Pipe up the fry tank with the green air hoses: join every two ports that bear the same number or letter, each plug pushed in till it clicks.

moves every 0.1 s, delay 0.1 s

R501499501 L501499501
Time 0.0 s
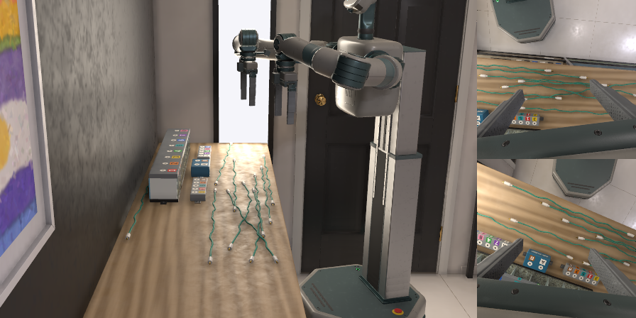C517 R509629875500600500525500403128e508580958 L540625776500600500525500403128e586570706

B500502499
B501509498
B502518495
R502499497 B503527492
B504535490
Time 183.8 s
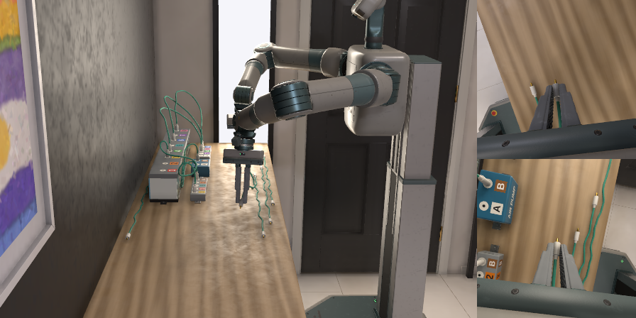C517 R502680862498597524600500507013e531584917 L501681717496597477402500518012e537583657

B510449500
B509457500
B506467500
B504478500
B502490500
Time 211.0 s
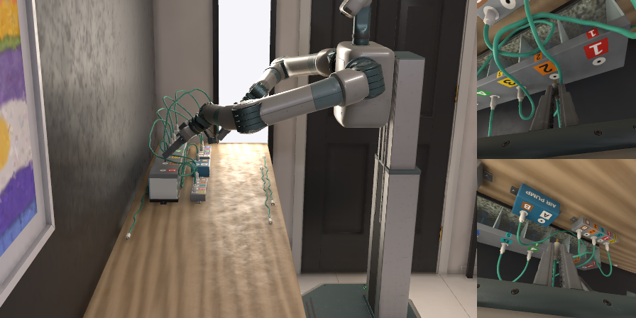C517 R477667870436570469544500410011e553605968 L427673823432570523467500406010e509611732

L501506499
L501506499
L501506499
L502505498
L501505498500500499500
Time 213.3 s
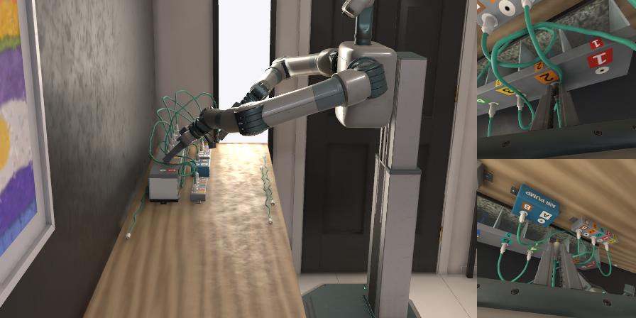C517 R478667870435570469544500410011e553605968 L427678823432570523468500405011e510614734

L501500499500500500500
L501499500
hold
hold
L501498499
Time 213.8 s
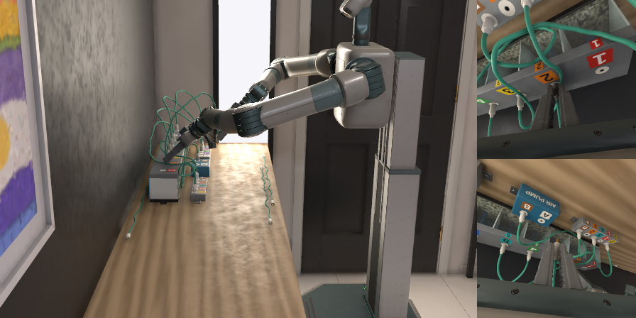C517 R477667870436570469544500410011e553605968 L427678823432570523468499405010e510614733

hold
hold
L501498499501501501500
L501498499501501501512
hold
L501500499
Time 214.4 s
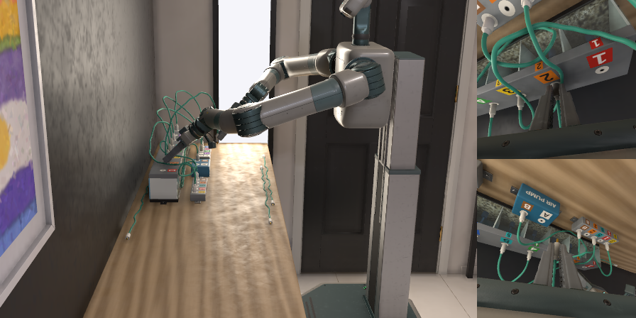C517 R477667870436570469544500410011e553605968 L427677824432570523467500406022e510614733

hold
hold
L504497498
L507494497
L514488495
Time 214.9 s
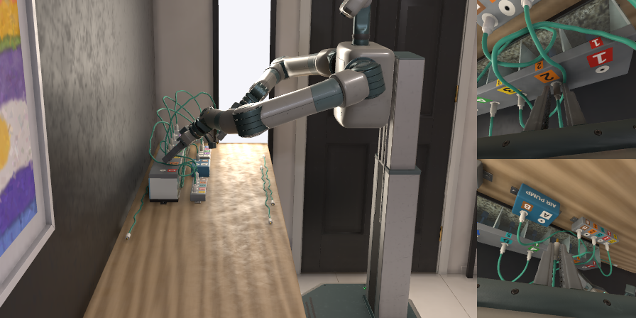C517 R477667870436570469544500410011e553605968 L427677823432569524467500406022e510615732

L522484494500500499500e500490489
L534482494499499498500e501488486
L546483495499500496500e501488486
L558484497498500494500e501489488
R501500498 L565486498497500493500e501491489
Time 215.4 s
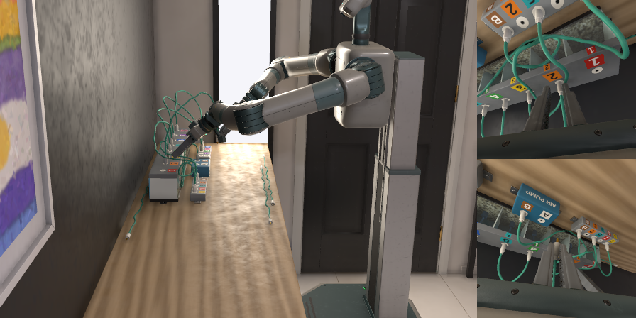C517 R477667870436570469544500410011e553605968 L439671822433571523467500406022e511611727

R502502492500501500500 L570487498497500493500e501493492
R502506484 L572487499497500492500e500493494
R502513469500503500500 L571486498497500492500e499492497
R502520455500505500500 L568482496497500492500e497487501
R502524444501506501500 L560472492497500492500
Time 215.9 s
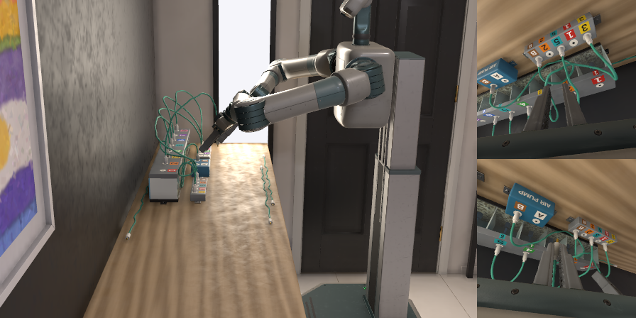C517 R478670865435570470542500409011e550608965 L467666822441578521467500406022e511608723

R503527439501506501500 L552462488497500492500
R503528437500506501500e457544438 L544451483497500492500
R502528437500506500500 L538448478497500491500
R495529443500506500500 L529453468497500491500
R487530452500506500500 L522464456497500492500
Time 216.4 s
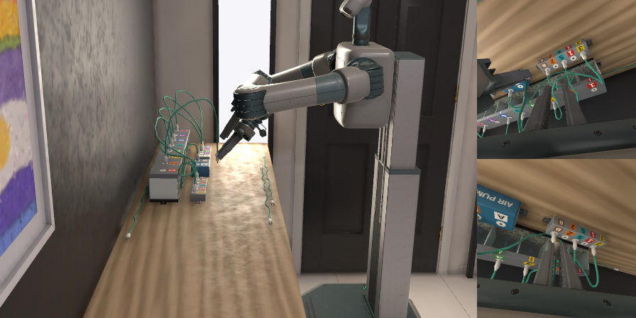C517 R478680843433570475535500406011e533625943 L485652817449584518467500406022e510597721

R473528466500506500500 L513478443497500492500e523479446
R463526478500505500500 L508489433497500492500e531485439
R457519487e488504476 L504496428497500492500e538490434
R458515492e489501483 L501500428497500492500e541495437
R465507495e491496488 L493499436498500492500e538495447
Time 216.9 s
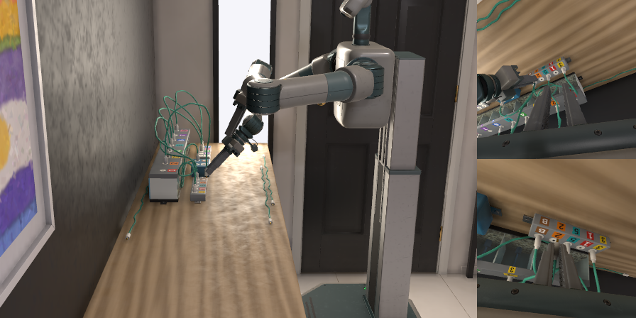C517 R466693828431570481527500404011e525634925 L490643792459590514467500406022e519589701

R476504497e494497491 L485499445498499493500
R486501499e496498495 L481499461498499494500
Re498499497 L482499475
L488499488498500498500
L494499495
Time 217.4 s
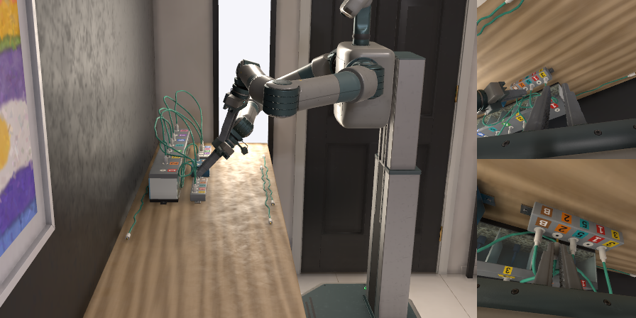C517 R457694827431570481527500404011e523633922 L485643774467594512467501406022e532587685

hold
hold
hold
hold
hold
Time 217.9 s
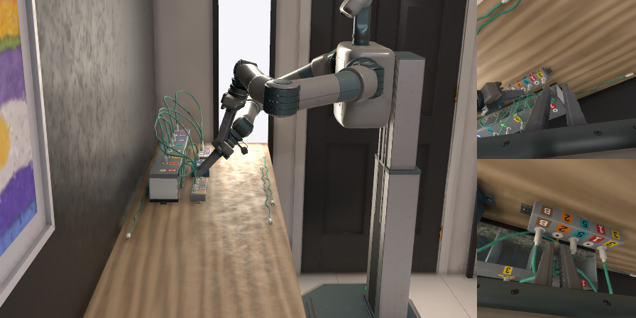C517 R457694827431570480528500404011e523633922 L484643773468594511467500406022e532586685

R501500502 L501499502
L501499503
hold
hold
hold
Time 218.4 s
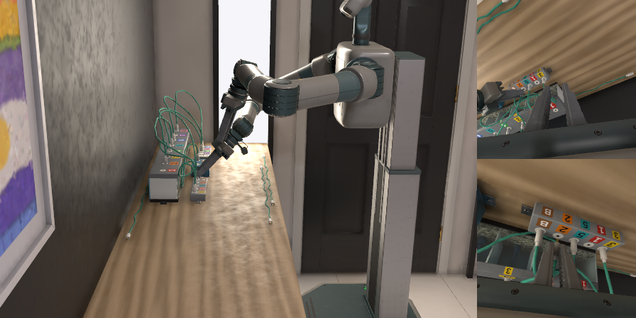C517 R457694827431570480528500404011e523633922 L483643773468594511467500406022e531586686

hold
L501499500
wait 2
R501501500
R501503500
R501505500
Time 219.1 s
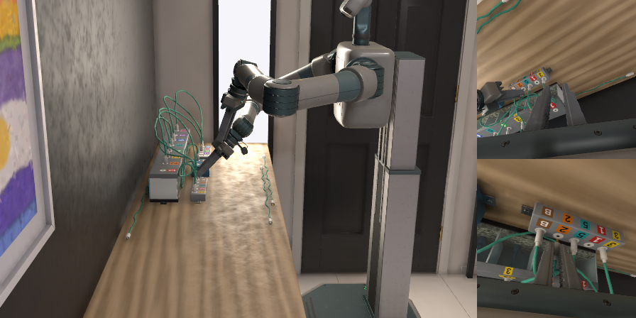C517 R457694828431570480528500404011e523633922 L483643773468594511467500406022e531586686

R501506501
R501506501
R502507501500501499500
hold
hold
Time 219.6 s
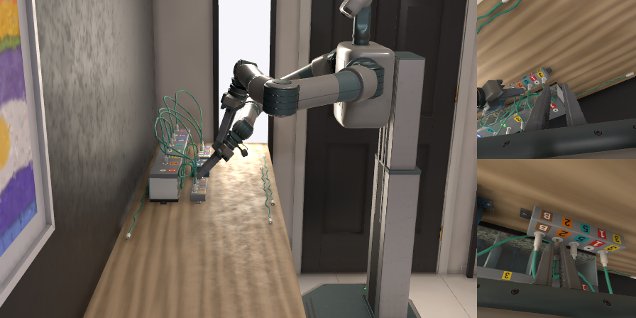C517 R457697827431570480528500404011e524635922 L483643773468594511467500406022e531586685

R502504501
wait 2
R502509502501500498500
R503514503501500497500
R503519504502500496500
R504523505502500494500e499502496
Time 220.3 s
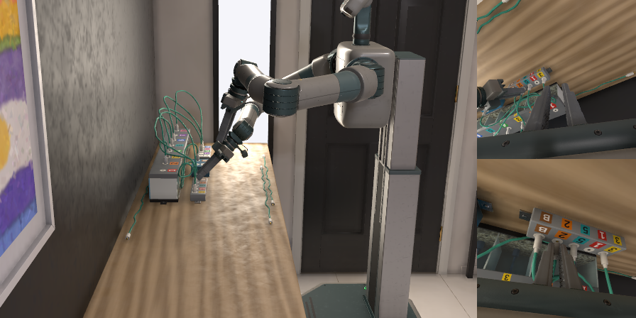C517 R457698827431570481527500404011e524635922 L484643773468594511467500406022e531586686

R505527506503501493500e498502495
R505529507503501492500e498502494
R506529507e499504494
R506528507e499504495
R505522505502501494500e499503496
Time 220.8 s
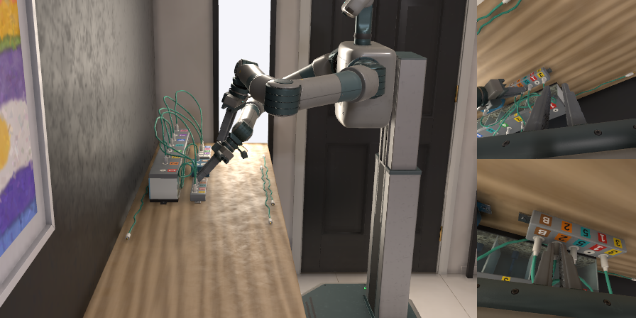C517 R457699827432570481527500404011e524635921 L484642773467594511467500406022e531587686

R503514504502500496500
R502506502501500498500
R501500500500500500500
R501498500
hold
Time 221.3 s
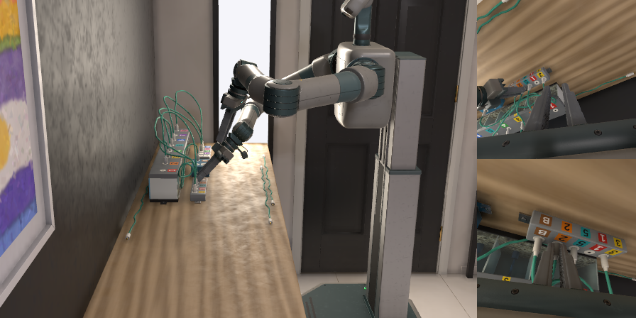C517 R457699828431570481527500404011e524636921 L483643773468594511467500406022e531587686

R501498500500500501500
hold
hold
hold
R501498500500500500511 L503503501500502498500
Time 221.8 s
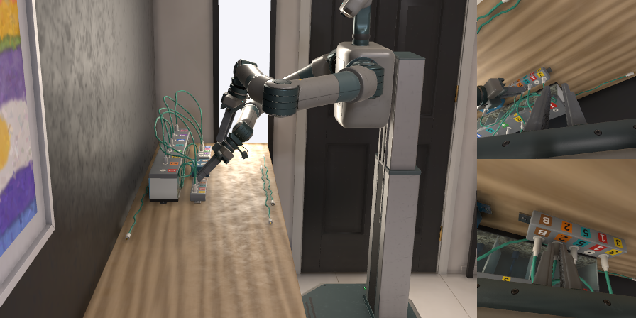C517 R457699828431570481527500404011e524636921 L483643773468594511467500406022e531586686

L505508502499505496500
R504497501 L510516504497509493500
R507494502 L513524505496513490500
R512489504500499500500 L516529506494516488500
R517483505500498499500e500490510 L517532506493518487500
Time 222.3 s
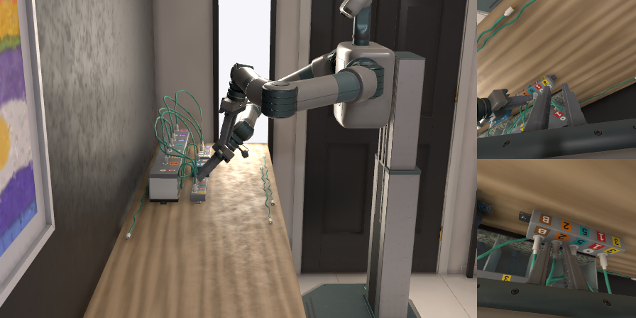C517 R458698827431570481527500404022e524635922 L486647774475596511459500409022e530588687

R523477504501495496500e496480512 L519533506492519487500
R527472503503492492500 L518533505491519487500
R531468501504489488500 L518533504490519488500
R533466500506486485500 L517533504489519488500
R534466501507484483500 L517533504489519489500
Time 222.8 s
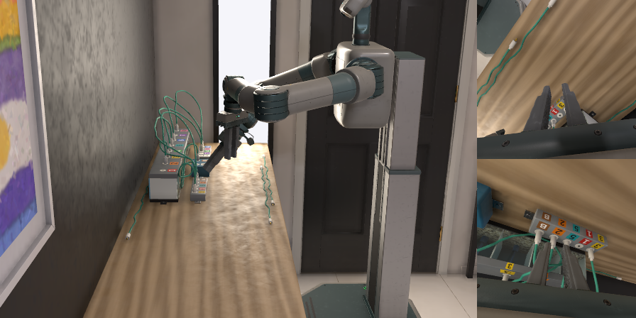C517 R468688829440576477536500407022e523628927 L493662776497600503435500424022e525593694

R534467504508483483500 L517532504488519489500
R533475513509483483500 L517532503488518490500
R531484523510483483500 L516531502487518491500
R529495534511483483500e503467519 L516532502487519492500e482511537
R527502541511483484500e507472521 L515531502486519492500e483512538
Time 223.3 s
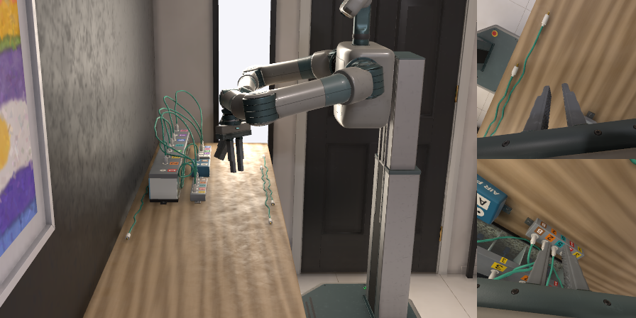C517 R480678833464590476556501417022e519611932 L499675777510598485418500443022e518598706

R525506546512483485500e509477521 L515530503486519493500e484514539
R524508549512484485500e509481519 L515529503486519494500e486515540
R525508549513484486500 L516526503485519495500e486514543
R525508549514484487500 L518523504485519495500e485506548
R524508550515483488500 L519521505485519496500e485501552
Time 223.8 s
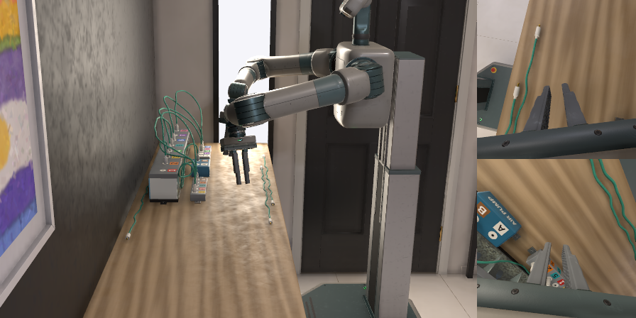C517 R490681852488598487574500433022e523601941 L505688779513592463405500468022e511603721

R523507550515483488500 L519519506485519497500e485494556
R523507551516483489500 L519518506485518498500e487493558
R522506551516484490500 L517516505485517499500e491500554
R522506551517484490500 L514512504488514499500e495504543
R521506551518484491500 L510509503492510499500
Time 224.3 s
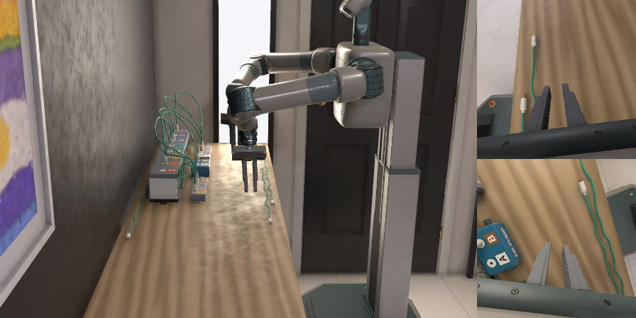C517 R499684873504600507588500452022e525597945 L512695781504581442400500493022e505602743

R521505550518483492500 L506505501495506500500
R520505550518483493500 L503502500498503500500
R520507549519483494500
R518509548519483495500
R516513544519484496500
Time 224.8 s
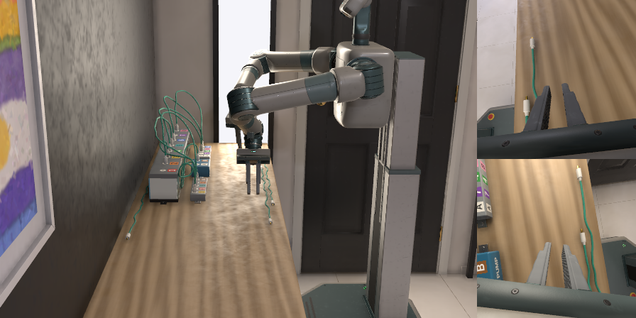C517 R506687894509594533597500474022e527595947 L514697782500578437400500500022e505604751

R514517541519484497500e495508493
R513521536519484498500e492511489
R511521533518485498500
R508517526514487499500
R506512518510491500500
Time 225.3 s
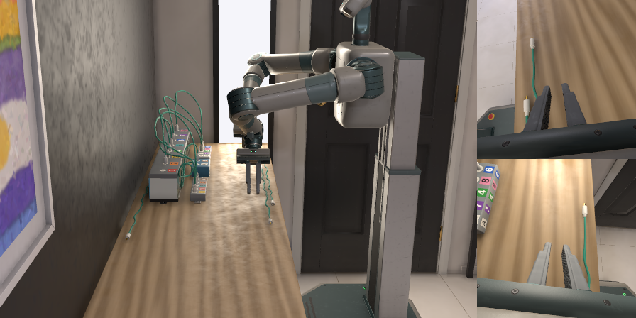C517 R511695910502582557600500496022e525598945 L514697782500578437400500500022e505604751

R504507510506495500500
hold
hold
hold
hold
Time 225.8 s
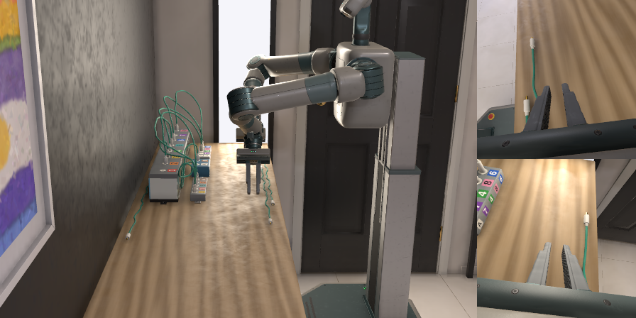C517 R512698914498578563600500502022e525601943 L514697782500578437400500500022e505604751

hold
hold
R501498498 L502500498
hold
hold
L501499498
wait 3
B498504500
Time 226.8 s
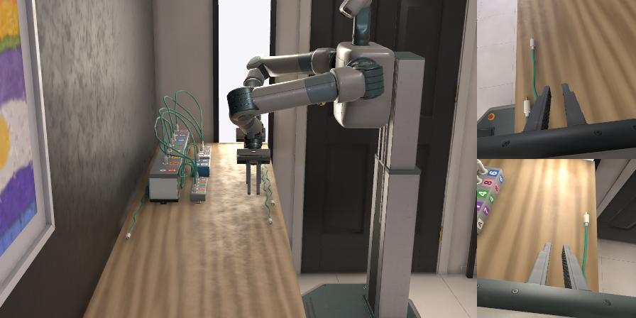C517 R512698914498578563600500502022e524601943 L514697782500578437400500500022e505604750

B493515500
B487529500
B482542501
B479549501
B478549501
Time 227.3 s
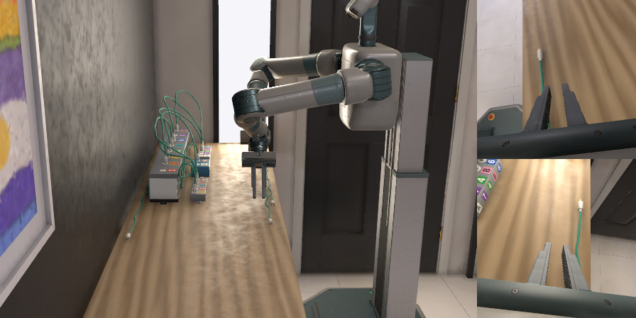C517 R517698903499578562600500502022e529601932 L519697771500577437400500500022e510604739

B481542500
B486531500
B493516500
L499500504
R499502503
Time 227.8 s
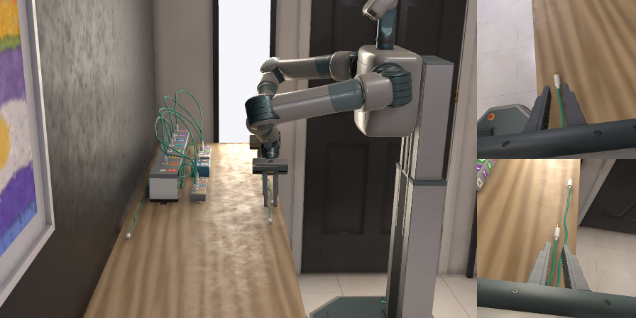C517 R526697882498578563600500503022e538601912 L528697750500578437400500500022e519604719

hold
hold
hold
hold
hold
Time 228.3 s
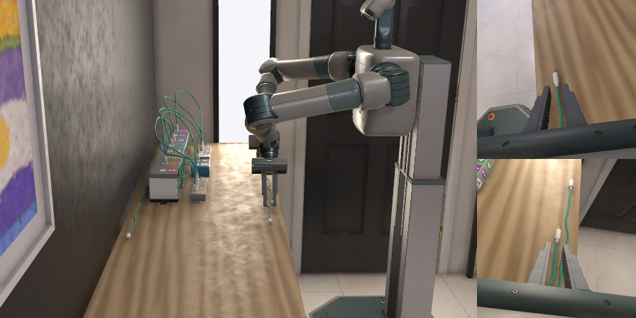C517 R526698883498578563600500503022e538601913 L528697751500578437400500500022e519604720

hold
hold
hold
hold
R501499500500500500497 L501500498
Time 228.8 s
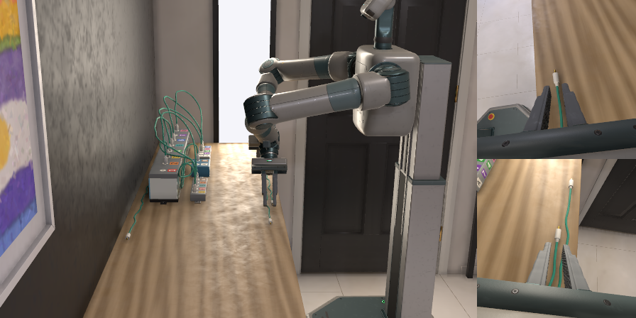C517 R525698883498578563600500503022e538601913 L528698751500578437400500500022e519604720

R501502507502500500500 L501504492498500500500
R501507515504501500500 L501508485496500500500
R502513526507502500500 L501515476493500500500
R502517533509502500500 L500519470491500500500
R501518529508502500500 L501520474
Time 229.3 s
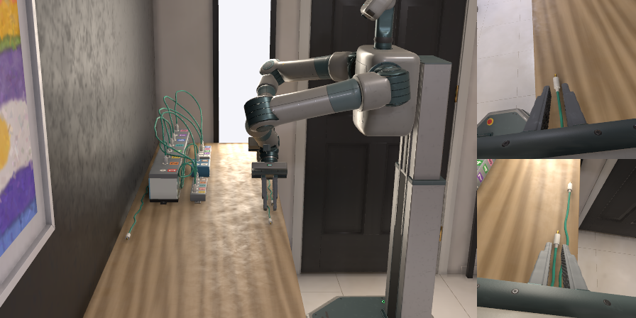C517 R526700887499576565600500502019e539603913 L528700748500575434400500500022e519606719

R502517521 L500518481495500501500
R501514511 L501514490
R501511505501500501500 L501511494
R501507502
hold
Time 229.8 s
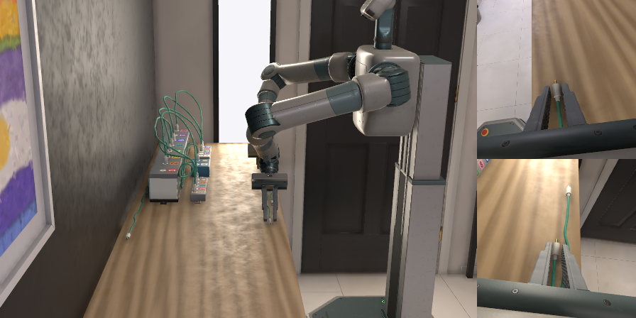C517 R526707896500571571600500500019e540607914 L528707740500570429400500500022e520612719

hold
hold
R501500500500500500481 L501501499501500500478
hold
hold
hold
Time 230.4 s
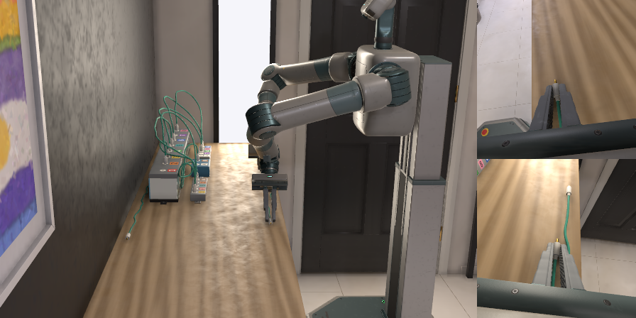C517 R526708896500571571600500500012e540608914 L528707740500571429400500499012e521612719

hold
hold
R500496498499500500500 L500496500501500500500
R500490497497500500500 L500491501503500500500
R500480495491500500500 L500481503510500500500
R501470494484500500500 L501471504517500500500
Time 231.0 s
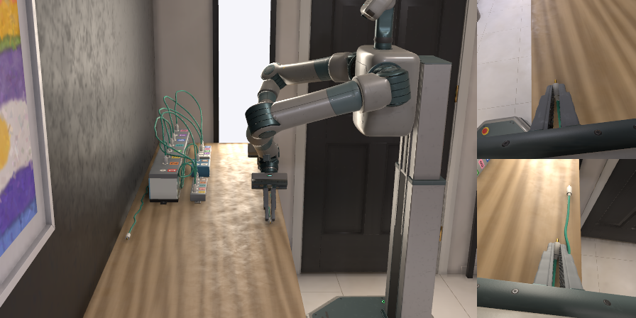C517 R525706896500572569600500500011e540607914 L528706741500572431400500500010e520611718

R502461493478500501500e534461542 L502461505522500500500
R502455493476501501500e542458546 L502455505524499500500
R502458493477505501500 L499453507524496500500
R502463493479510501500 L495456510523492500500e513466444
R500469492480514502500 L483468517523490501500e513476456
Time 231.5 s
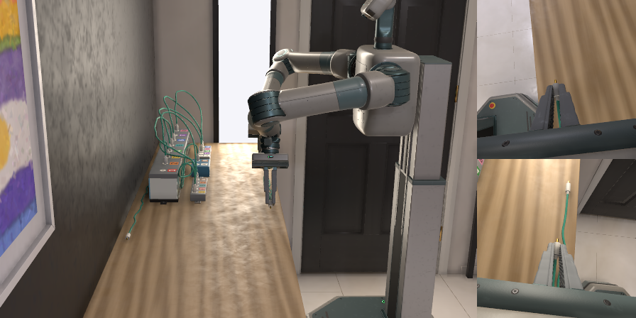C517 R526691894501589546600500497011e553593930 L528690743501589455400500498010e522597698

R497472490481515502500 L470481524523488501500
R493477487481516503500 L458492531522488502500
R487480483482516504500 L451496534522488503500
R482483478482516505500 L448492536522488505500
R478484475482516506500 L447484536523488506500
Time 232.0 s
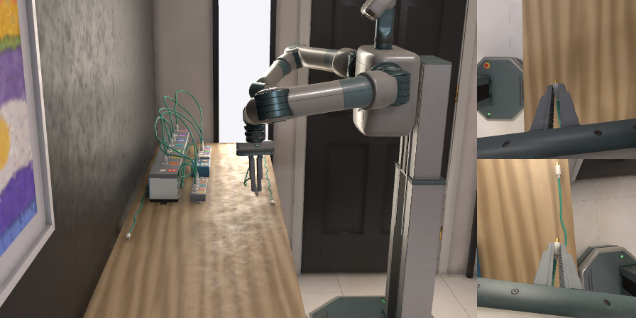C517 R523681889505598520597500476011e567587940 L514684754504599485402501481010e526592685

R475485474482516506500 L447476536523488507500e505500489
R475485474483516507500 L448471535522487507500
R474486474483516508500 L447470535522487508500
R473487474484516509500 L446472535521487509500
R472489474484516510500 L444479534521488509500
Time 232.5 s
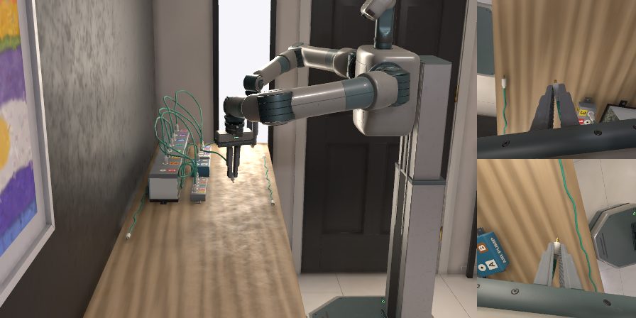C517 R513676879498600495589500455011e570586942 L492675769495599515407500464010e528593681

R471490473484516511500 L441487533521488510500
R471491473484516512500e503503502 L439494532521488511500e498521509
R471492474485516512500 L438498531520487512500
R470492475486516513500 L437500531520487513500
R470492475486516513500 L437500531520487513500
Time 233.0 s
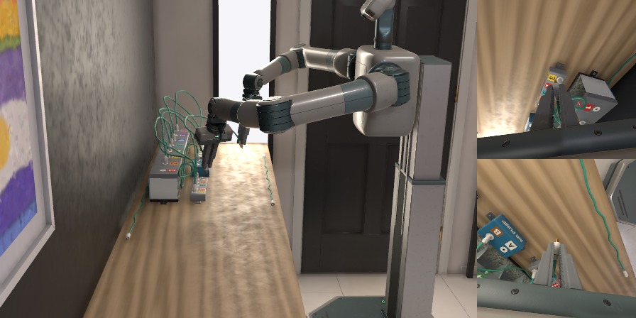C517 R501673868480595477576500436011e572588943 L467670782477589539414500449010e528599683

R470492475487516514500 L437501530519488513500
R469491476487516514500 L438501529517489513500e495528528
R469491476488516515500 L443502526513491511500
R470491476489516515500 L448503524509493508500
R471490477490515516500 L455504521505496505500
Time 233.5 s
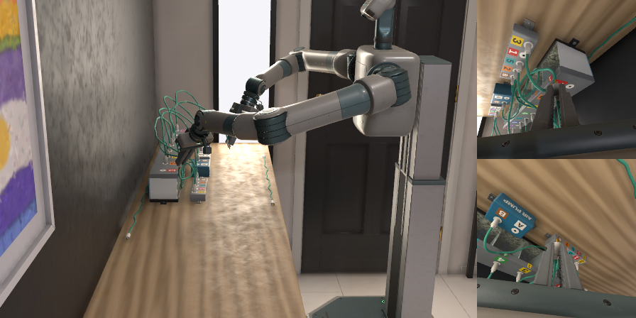C517 R488670859456584468560500420011e572591943 L442671794457573553423501437010e526610692

R473491478491514515500 L461506519
R478492482492512513500 L471504514
R484493487494509510500 L480503510
L490501506
L496500502
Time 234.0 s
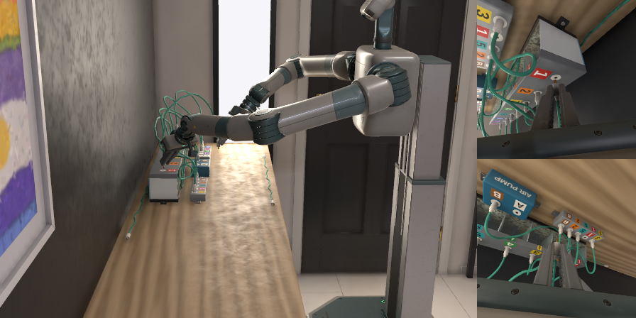C517 R479668852438572468546500411011e569599940 L428673800454570554424500435010e523613706

R500498498
hold
hold
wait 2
L502499500
L502498500
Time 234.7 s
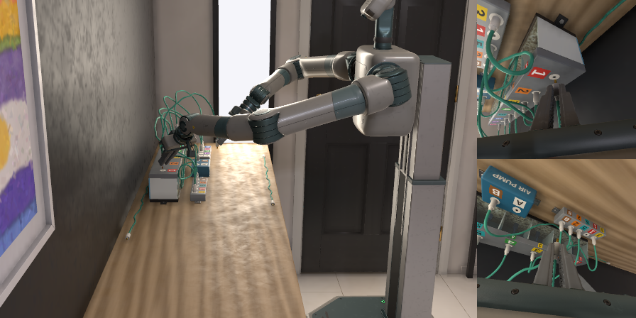C517 R478667851436570468544500410011e569600940 L427673801453570554424500435010e522614709

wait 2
L502501500
L502503500
L502505500
L502505499
L502506498499499500500
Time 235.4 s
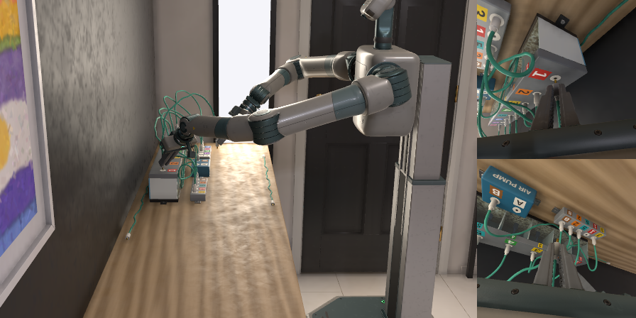C517 R478667851436570469544500410011e569600940 L427674801453570554424500435010e522614709

L502507498499499499500
L502505498499500499500
hold
hold
hold
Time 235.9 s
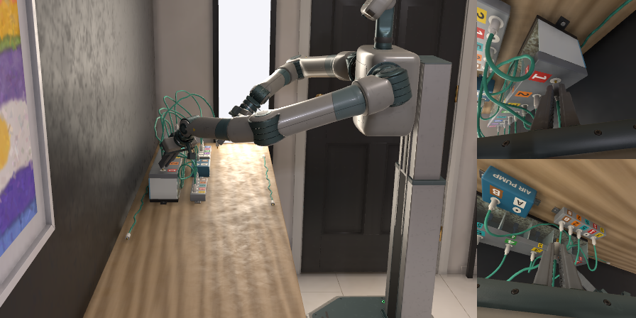C517 R478667851436570469544500410011e569600940 L427676801453570554424500435010e523615710

hold
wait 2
L503508498498500499500
L503513498498500498500
L503517497497500498500
L503520496497500497500
